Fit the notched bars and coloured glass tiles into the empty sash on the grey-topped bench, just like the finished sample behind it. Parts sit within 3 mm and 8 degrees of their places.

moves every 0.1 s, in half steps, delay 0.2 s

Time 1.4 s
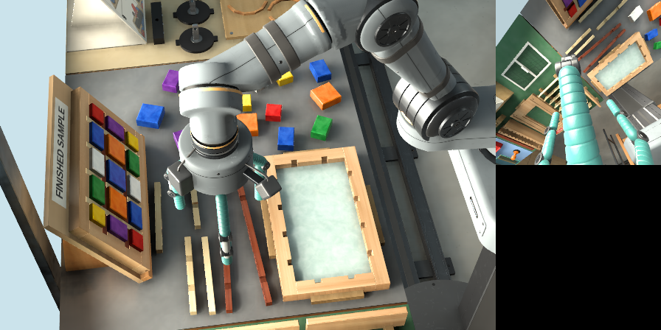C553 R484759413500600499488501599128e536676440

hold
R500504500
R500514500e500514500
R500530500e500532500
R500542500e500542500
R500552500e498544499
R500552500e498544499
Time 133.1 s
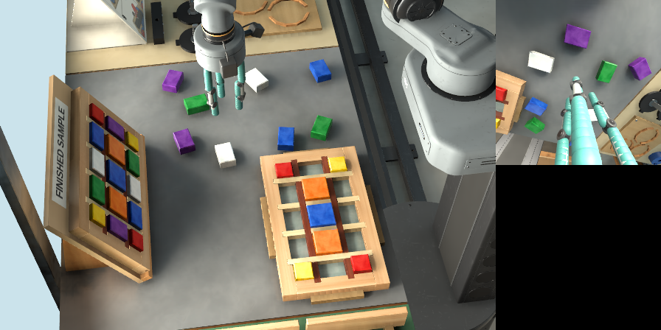C553 R477823532501600499403501522045e528717543

R456514523501498503500
R479514512
R492512503
R496506498
hold
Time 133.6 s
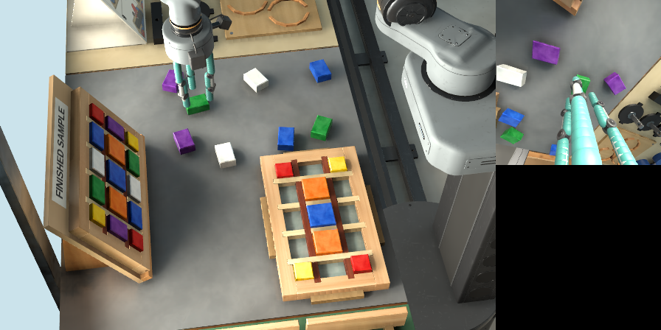C553 R463826540501600500402501520045e515726546

hold
hold
R501514498500500500514e501512503
R504530497
R504530497
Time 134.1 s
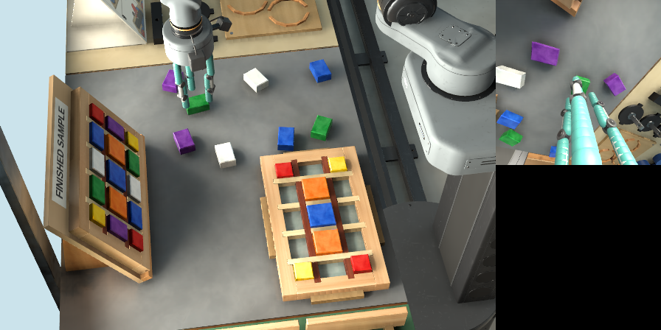C553 R463827539500600500402500520045e515726546

R501520498
R500510500
hold
hold
hold
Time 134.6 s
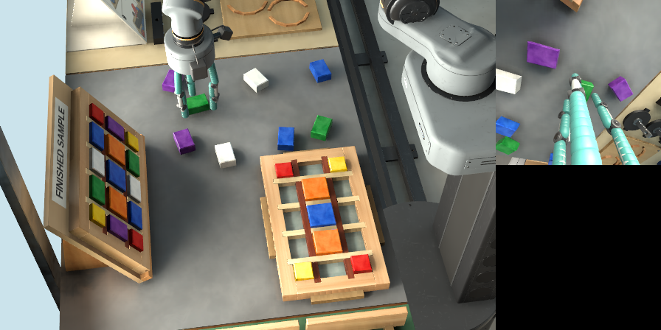C553 R464832539500600500402500520059e514729546

R500500500500498500483
hold
R500500500
hold
hold
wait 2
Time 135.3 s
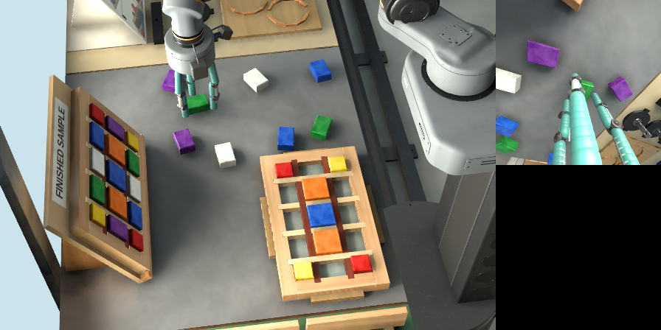C553 R464832539500600500402500519059e514729546

hold
hold
hold
R500498500500500500493
R500484500500500500504
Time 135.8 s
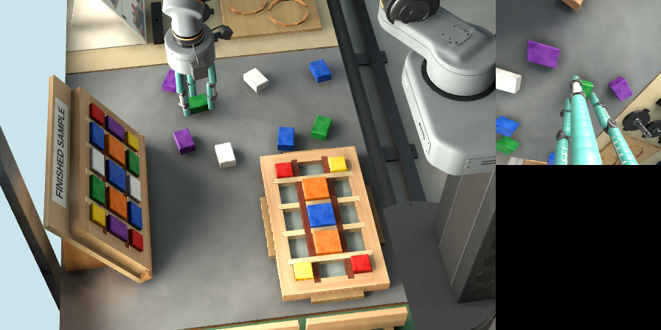C553 R464832539500600500402500519049e514729546

R503466495
R514448476500494500500
R528440449500486500500
R545454419499474502500
R558476397498464499500
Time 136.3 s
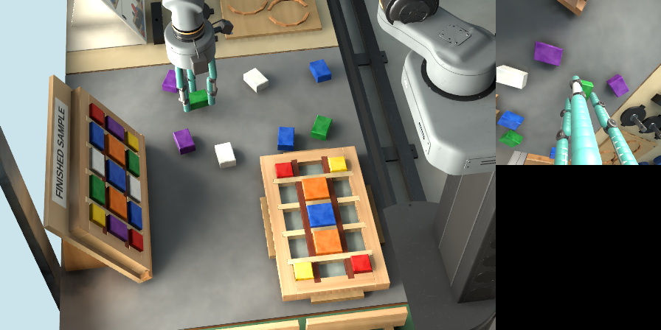C553 R465826537500600499402500518048e517725545

R564492389496456498500
R563498386495452497500
R562498388495448497500
R564498389495444497500
R564500389495444497500e522500449
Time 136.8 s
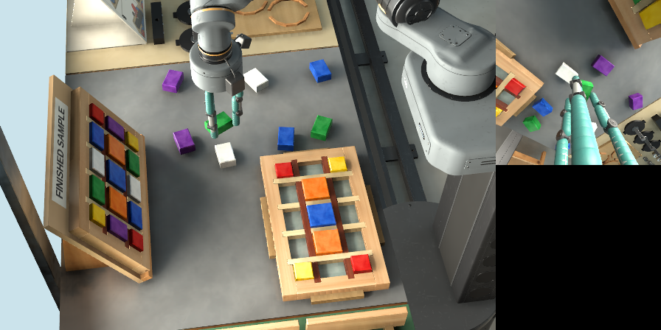C553 R480820511500600497401499484048e527717533

R565500387495444497500e519504445
R565500387495444496500e517504441
R564500389495444496500
R564500389497448496500
R561500390496454498500
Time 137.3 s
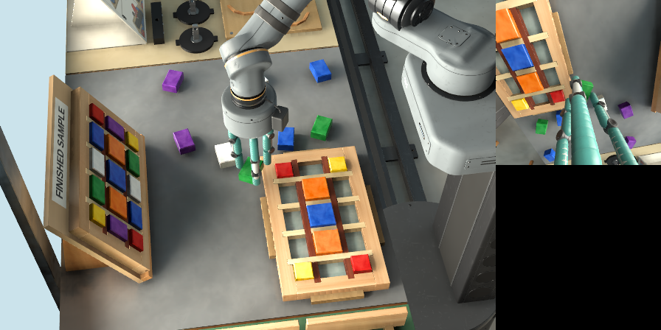C553 R497819481504600495423499436048e533716518

R559502395496460498500
R554504404497468496500
R540508428499478497500
R526510455498488499500
R513510477498494499500
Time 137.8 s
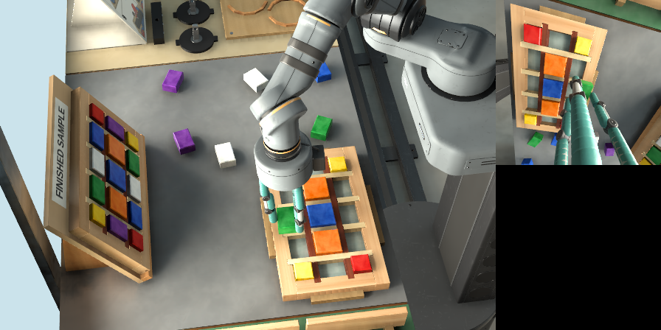C553 R514820452508600495455500411048e536718499

R506510492498498499500
hold
hold
hold
hold
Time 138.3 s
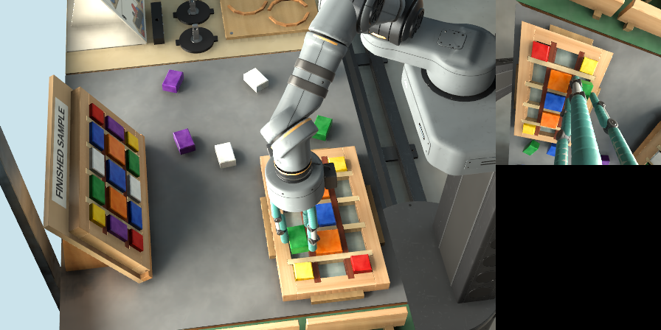C553 R518823446510599495460500408048e537721494

hold
R503506499497500501500
R505512498496500503500
R504514500
R500512500
R496510503
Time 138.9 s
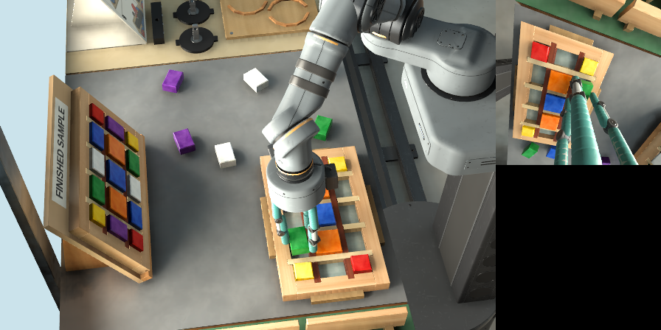C553 R518824446509599494460498408048e537721494

R494506504
R496506503504502506500
R501508498507502512500
R504510497508500515500
R502512496504498511500
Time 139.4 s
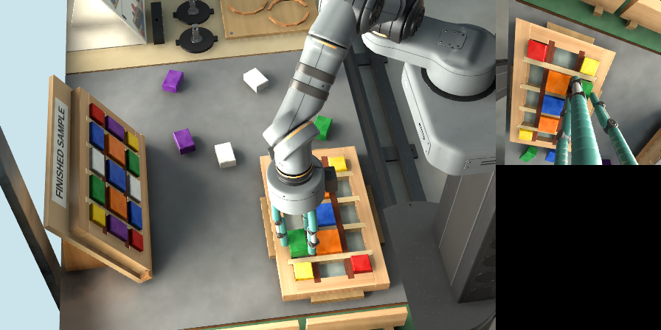C553 R518826446507600494460498409048e537722493

R501512498502498505500
R501510498
R500506500500500500500
hold
hold
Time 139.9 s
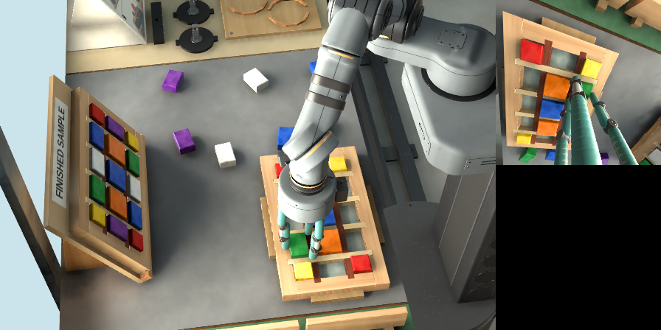C553 R519830445499600499460498408048e540722490

R500500500
hold
R500500500500500500510
R500500500500500500505
hold
hold
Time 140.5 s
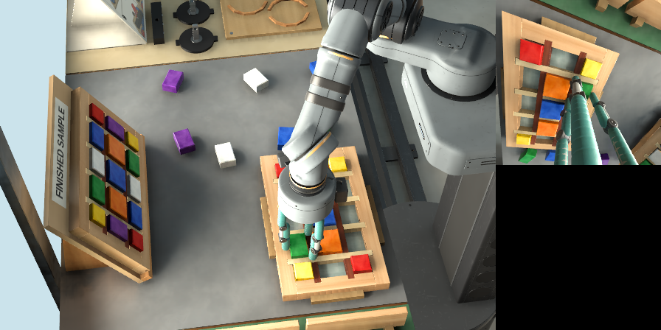C553 R519830445499600499460498408048e540723490

R499492502500502500500
R496476505500504500500
R484468524500516500500
R468470553500536500500
R455480576500554500500e488488558
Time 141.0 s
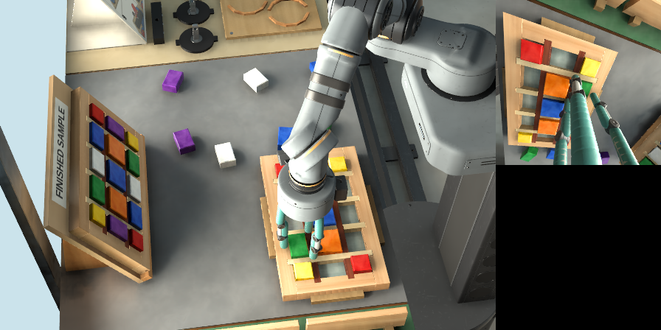C553 R518828446499600499459498409053e540721491

R452490579500566500500e485498555
R456496574501570498500
R461500568501572498500
R461500563502572501500
R461500563502570501500
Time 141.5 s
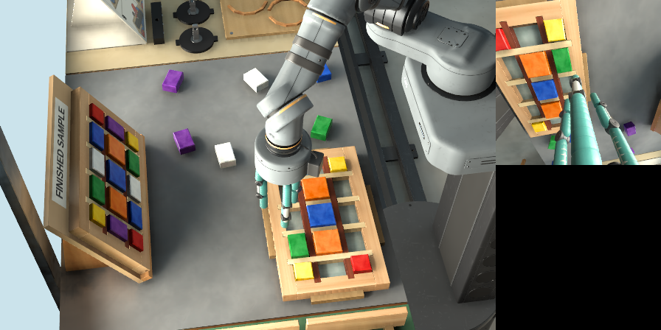C553 R507823463499600499420499440053e537718505

R464500563500570500500
R464500563500572500500
R463500564500572500500
R460500565500570500500
R459502569500570500500
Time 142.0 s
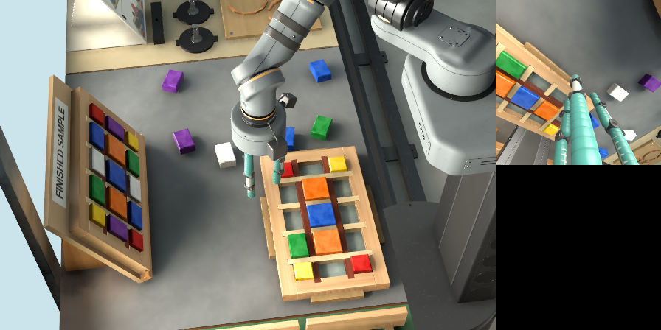C553 R497823480499600500400499502053e534718515

R456504574500568500500
R458506571500560500500
R462510562500546500500e480514533
R473514543502528501500e489520524
R486516524502512501500e492516512
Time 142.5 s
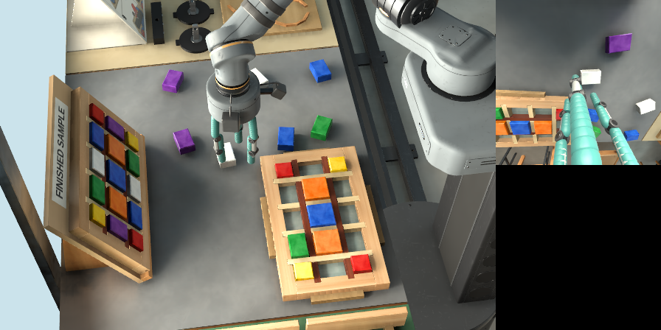C553 R486824499500600500421500561053e528719525

R497510507500504500500e495502502
R500506500e496498498
Re502502501
R499500502
hold
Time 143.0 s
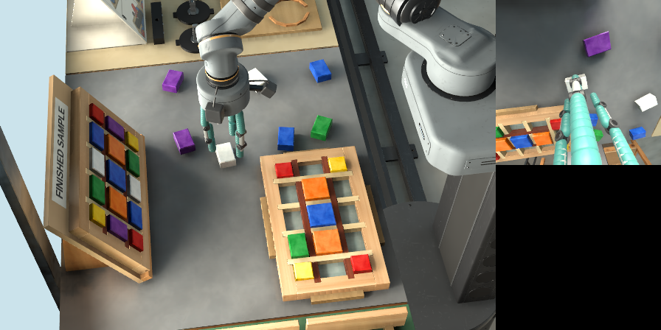C553 R482827505501600500430501572053e526722528

hold
hold
R503514499502500501506
R504528497
R502528496
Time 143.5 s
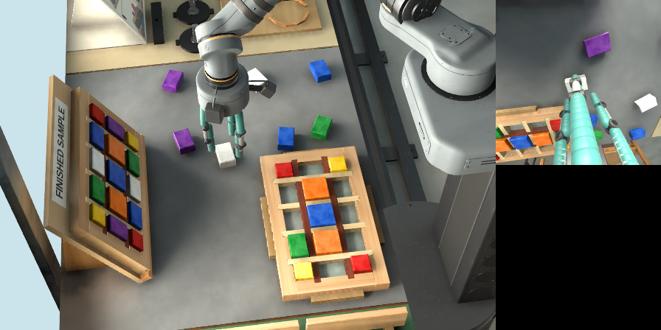C553 R482827505501600500430500571054e526722529

R501520498
R502510501
hold
hold
R498500499
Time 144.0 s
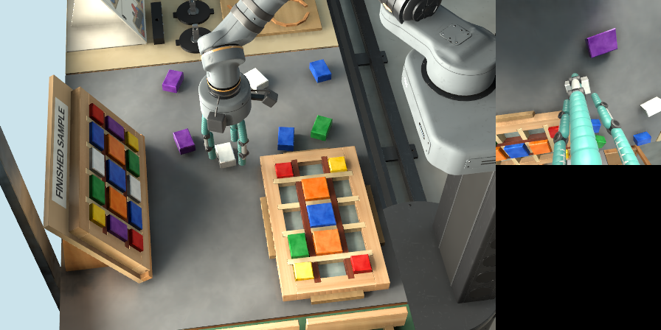C553 R482832505500600501430500572059e525725527

R498500499499500502483
R500500500
hold
hold
hold
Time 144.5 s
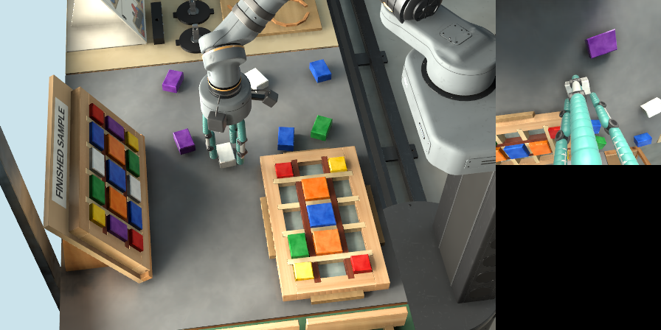C553 R482832505499600500430499572052e525724528

hold
R500498500500500500493
R500482500500500500504
R502464496
R518446475499500497500
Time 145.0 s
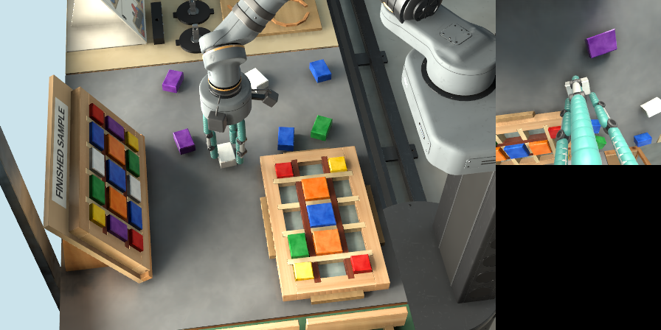C553 R482832505499600500430499572048e525724528

R539442450500504496500
R562456421498506495500
R575478403499508493500
R581492394497510492500
R580500396495512491500
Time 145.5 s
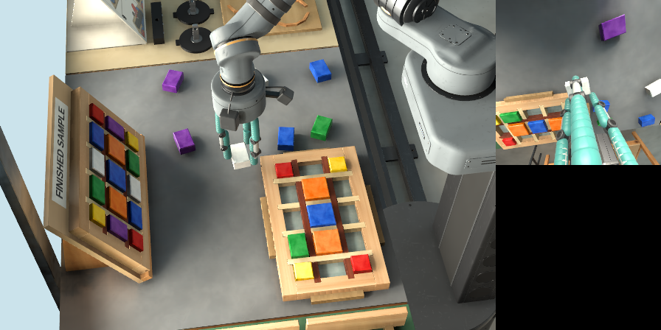C553 R492820492502600499432502574048e531717525

R578502400495510491500
R571504410496508494500
R553508430497506496500
R535512455497504496500e511516476
R517512477e502512487
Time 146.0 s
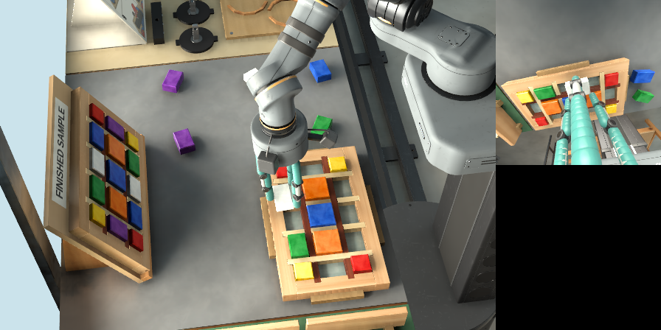C553 R513820466508600497440508579048e538717510

R506510492e502508496
Re500504500
R500502500
hold
hold
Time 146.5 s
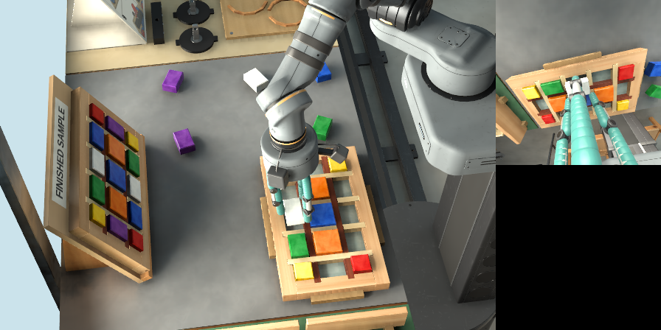C553 R516822462509599495441509580048e539719506

hold
R502506501
R503514499497500501500
R501516498
R500512500
R496508503
R496506505
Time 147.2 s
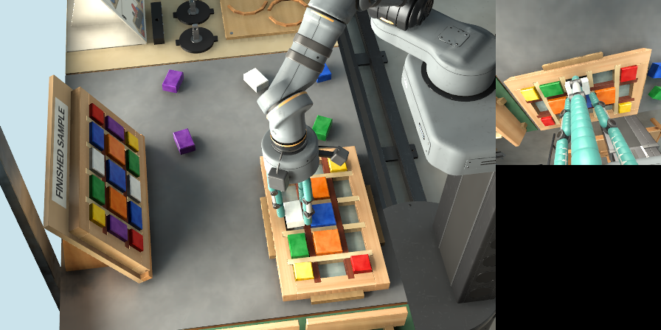C553 R516825462509599494441510580048e539720506

R498506504504500506500
R503508499507500512500
R504512497507500512500
R502514496506500510500
R501512498
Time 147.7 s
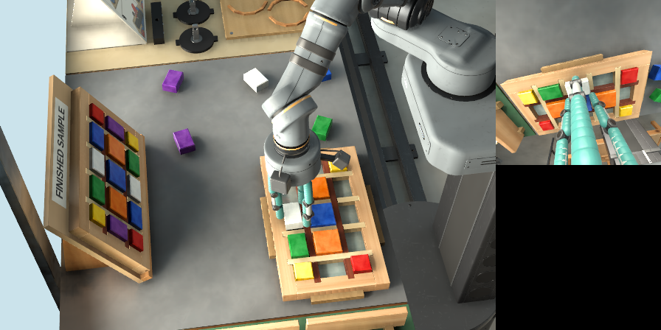C553 R516827462504600497440505580048e540720505

R500510500
R500506500
hold
hold
R500502500500500500510
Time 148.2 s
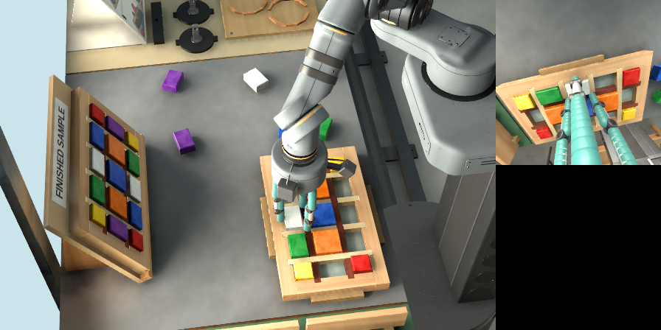C553 R517830462500600500440500580048e541722503

R500502500500500500505
hold
hold
R500492500
R500476504
R506466529500498500500
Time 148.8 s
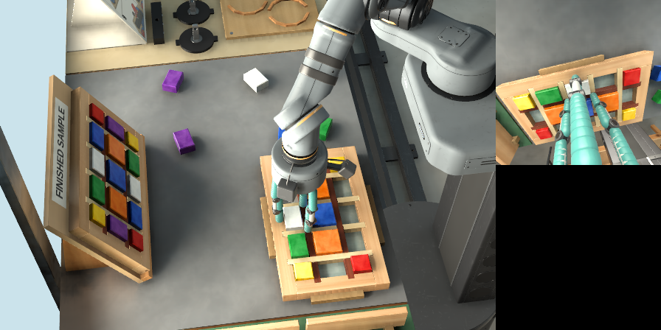C553 R517830462500600500440500580054e541722503

R515468571
R522478603500496500500
R526488623500494500500
R525496629501492498500
R527500630501492498500
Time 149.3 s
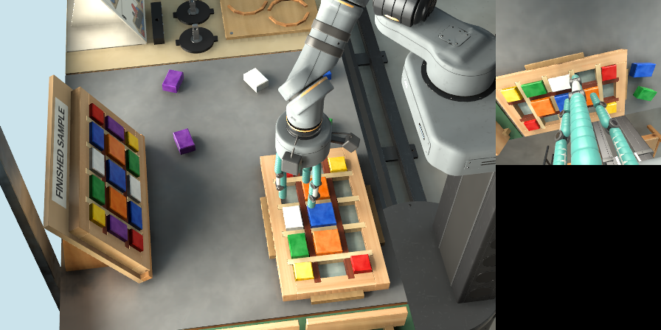C553 R519823475499600499439500579053e546714514

R527500630501492498500
R529500631503492499500
R526500632504492497500
R527500630504490497500
R527500630503492499500
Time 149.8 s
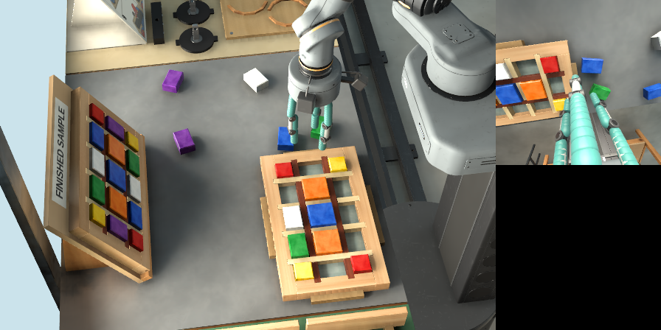C553 R526823510499600498433501574053e557706537

R527500630503492499500e545494563
R525500629503492499500
R526502627503494499500
R520506611503496499500
R514512586503496499500
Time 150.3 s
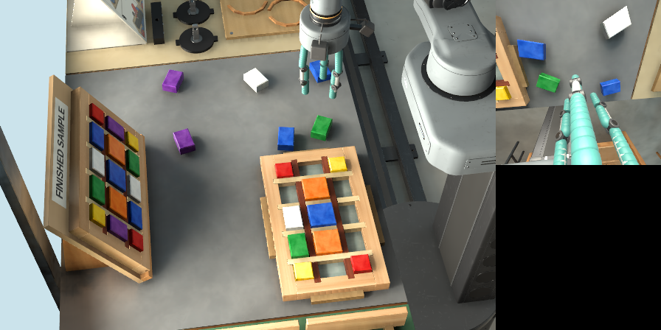C553 R532823545500600499427500568054e568703555

R509514555
R504514529
R499510511
R499506502
R500502500
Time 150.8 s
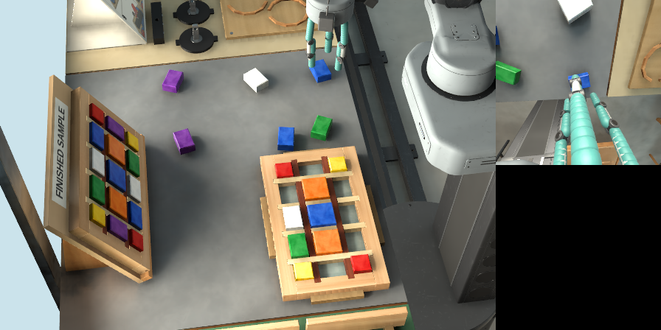C553 R536826565500600499425500566054e570704564

hold
hold
R496514503500500500506
R495528506500498500500
R495530506
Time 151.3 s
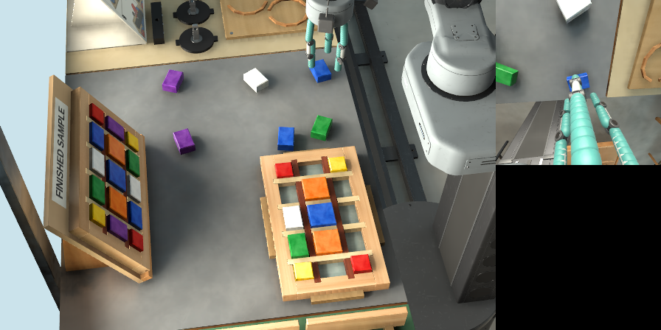C553 R536826565500600500425500566053e570704564

R498522504
R500510500
hold
R500500500
hold
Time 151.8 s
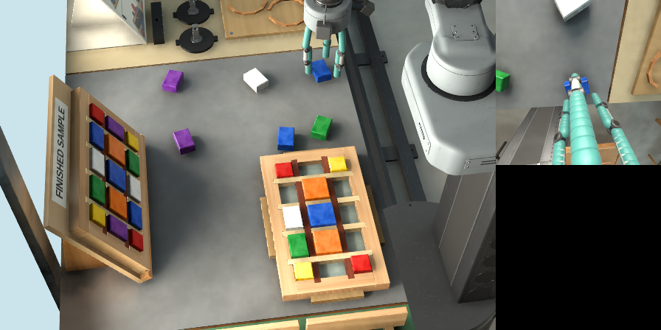C553 R535832566500600500425500566060e564707565

hold
hold
R500500500500500500483
hold
hold
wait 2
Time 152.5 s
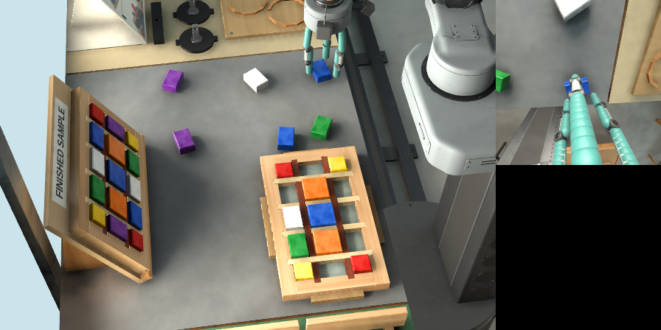C553 R535832566500600500425500566055e564707565

hold
R500492500500500500493
R500476500500500500504
R497458488
R489442462500502500500
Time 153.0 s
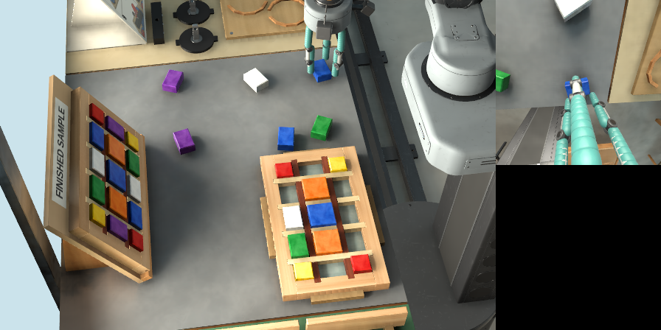C553 R535832566500600500425500566048e565707565

R481448429499504497500
R475466399500506496500
R469486383498508495500
R467496378497508496500
R468500376495510496500
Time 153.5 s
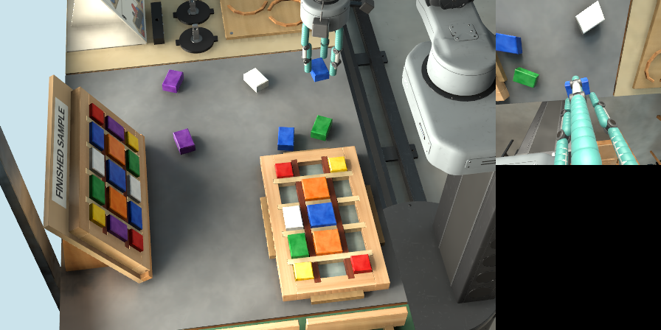C553 R532820552501600500426500568048e570702558

R470500375495510496500e454520443
R469500375495510496500
R470500377497510496500
R468500376497510496500
R468502376495510496500
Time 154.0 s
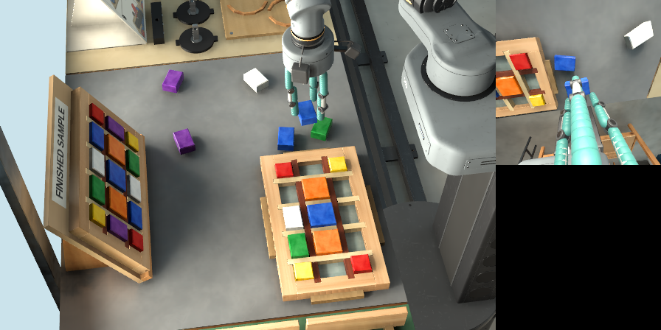C553 R524819519506600499433505574048e557705543

R470504382495508497500
R471504389496506500500
R477506409497506501500
R483510437
R490510464497502501500
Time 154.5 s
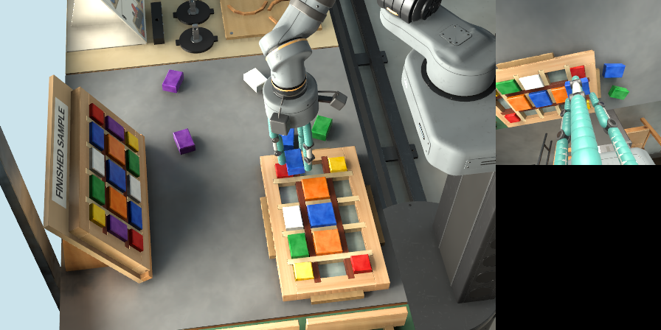C553 R517820487509600496439509579048e544711524

R496510485
R497508496
R498504499
hold
hold
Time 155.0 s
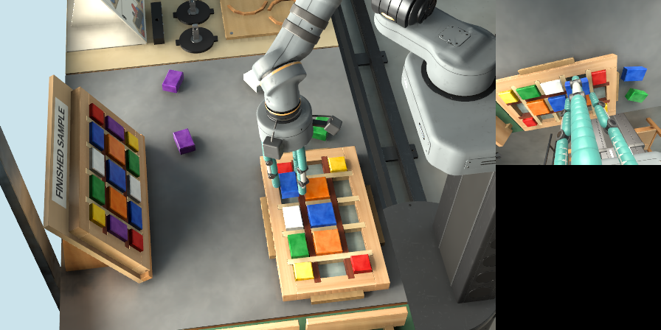C553 R514822478509599495441509580048e540715517

hold
R502506501500498500500
R502514501
R500516500498498499500
R498512499
R496508503
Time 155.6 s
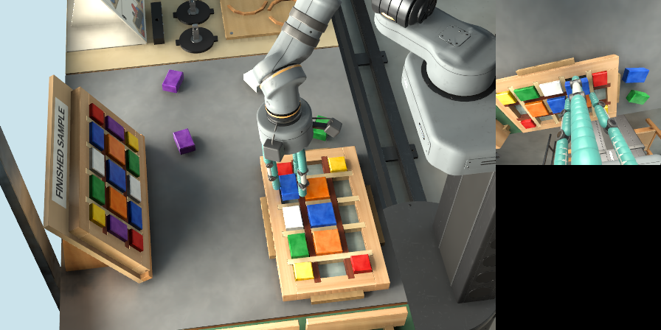C553 R514824478509599495440509579048e540715516

R496506505502500501500
R499506502504500506500
R503508499507500512500
R504510497507500512500
R502512496506500510500
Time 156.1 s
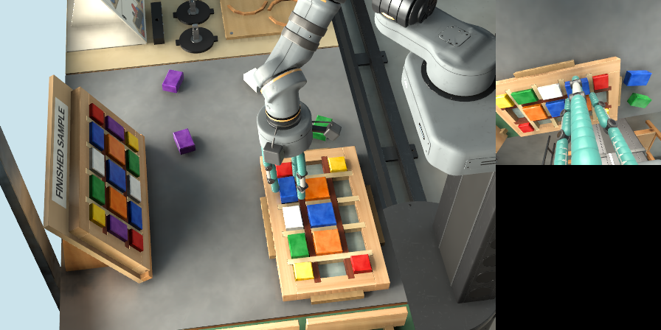C553 R514827478507600496439507579048e539716515

R499514497
R501510498
R500512500
hold
hold
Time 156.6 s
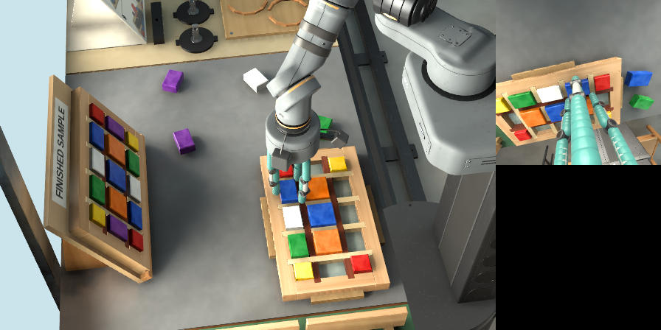C553 R515829477501600499439501580048e541716513

hold
R499504502503498504500
R501500503
R503500504
R505500503
hold
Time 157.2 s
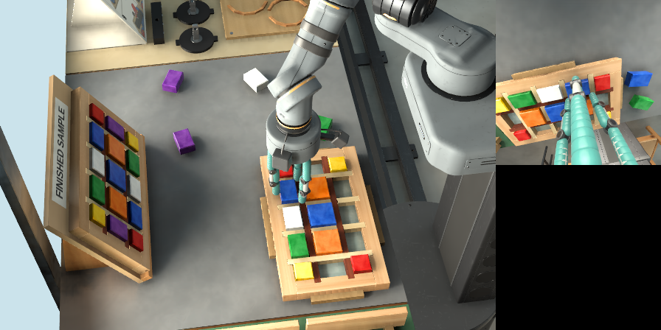C553 R514828477500600499439501579048e542716513

hold
R498502499
R496502500
R496504500
R498506499
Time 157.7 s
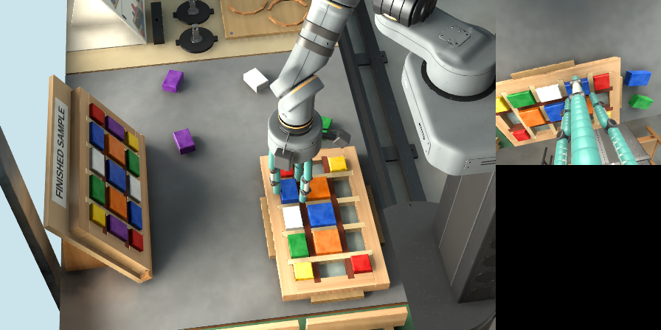C553 R515828478500600500439500579048e542716513

hold
R500504500
hold
hold
R500502500502500501510
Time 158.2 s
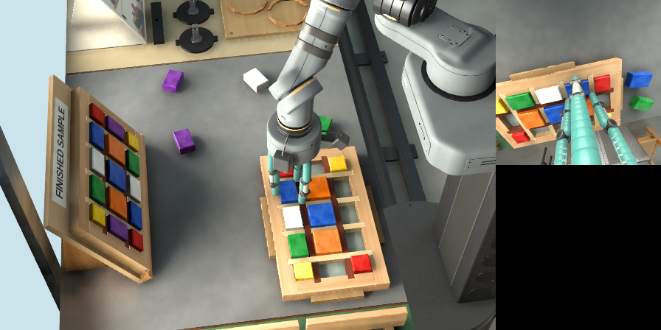C553 R514830477500600500439500579048e542717513

R500502500502500501505
hold
hold
R500498500
R497484501
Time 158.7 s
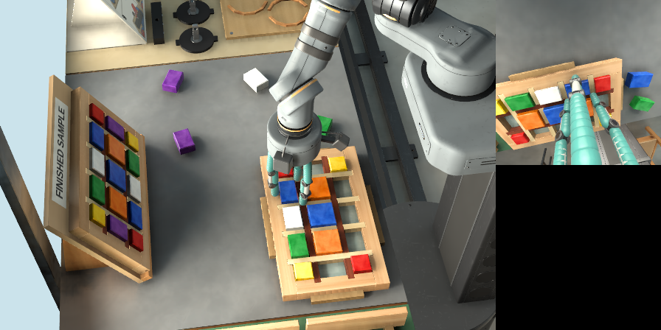C553 R514830477500600500439499579053e542717512

R491472505
R467470524500498500500
R440474542500494500500
R415484557499492497500e462508538
R405492566501490498500e456520537
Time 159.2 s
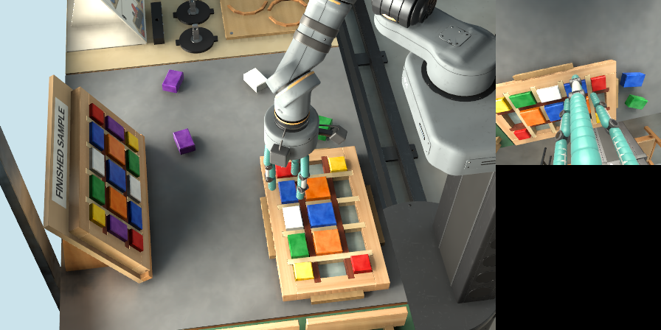C553 R512825480499600500438499579053e541715515

R400498570500488500500e449520533
R400500570499488502500
R401502568500488500500
R401502568502488501500
R405504566501488503500
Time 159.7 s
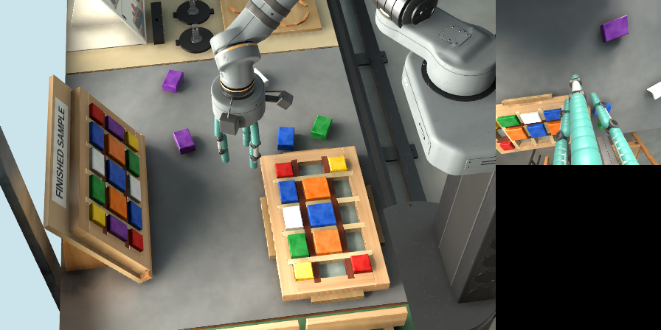C553 R487823497501600499431501572053e529719524

R412506560501490503500
R431510547501494503500
R452514531
R474514517501498503500
R488512507
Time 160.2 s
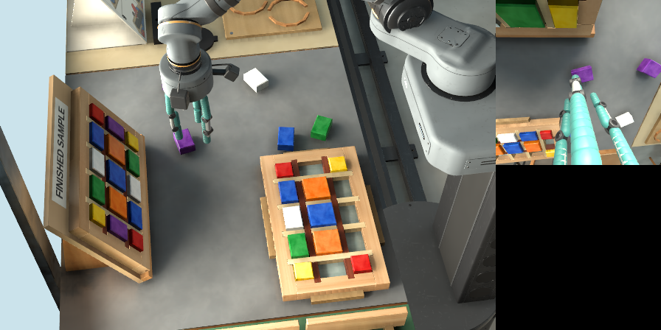C553 R463824513501600500425501566053e514727530

hold
hold
hold
R503516499500498500507
R503530499500494500500
